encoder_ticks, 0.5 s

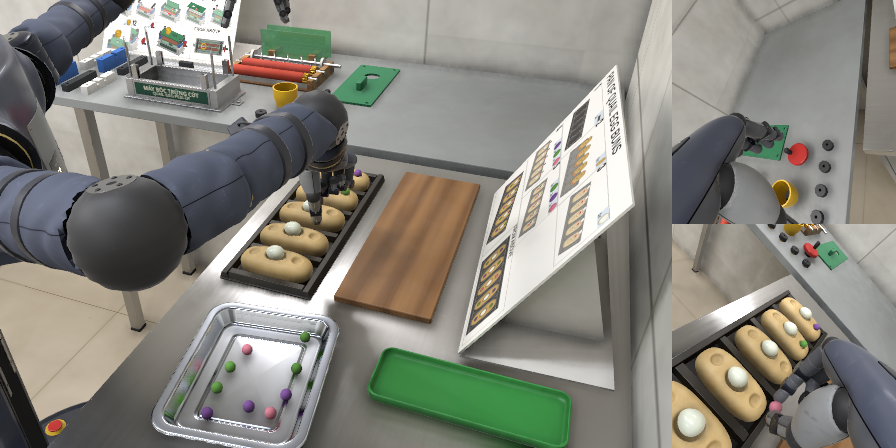R joints 118 56 -115 108 120 -51 -26, 496 -172 90, -1 -1 -100, 38 93 -1, 2, tips 15 33 124, 16 56 125, 7 44 69, -10 41 61, -22 40 55. L joints 105 60 -65 109 82 -99 46, 501 280 254, 0 0 -100, -100 0 0, 96, tips 15 12 123, 21 -106 124, 4 -106 125, -13 -107 122, -28 -104 102. Torso joints 634. Camera 291 -941 605, 24 79 -56, 96 -30 -1
3395,2685,736,3276,3414,1472,1750,2,15,33,124,16,56,125,7,44,69,-10,41,61,-22,40,55,3241,2733,1308,3294,2975,924,2574,96,15,12,123,21,-106,124,4,-106,125,-13,-107,122,-28,-104,102,634

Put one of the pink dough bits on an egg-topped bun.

3354,2526,736,3177,3421,1541,1788,0,16,37,123,16,53,124,7,44,69,-10,41,61,-21,40,56,3240,2733,1308,3295,2976,924,2576,96,15,12,123,21,-106,124,4,-106,125,-13,-107,122,-28,-104,102,635
